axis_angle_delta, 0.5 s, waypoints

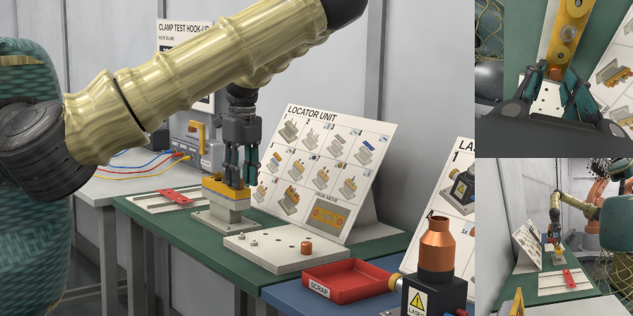R 646 -38 131, 0 0 -100, 99 -17 0, 35. Camera -411 -1201 520, 65 73 -21, 74 -67 0

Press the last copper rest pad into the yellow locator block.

position: -0.3 -1.0 3.0; rotation: -0.53 0.38 0.76 0.1; gripper: 3.9
